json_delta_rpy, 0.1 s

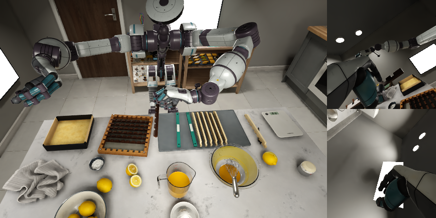R 978 -496 569, 91 -42 -4, 42 88 22, 20, tips 21 38 153, 30 78 154, 6 78 154. L 760 -98 304, -1 -71 -70, -1 70 -71, 2, tips 25 -42 134, 27 -73 135, 9 -56 79. Base. Camera 1414 -140 913, -71 8 -70, 10 99 0

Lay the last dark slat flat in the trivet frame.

{"right": {"position": {"x": 1.7, "y": 8.8, "z": -11.8}, "rotation": {"roll": 3.0, "pitch": 2.7, "yaw": 1.6}, "grip": 0.17}, "left": {"grip": 0.00}}
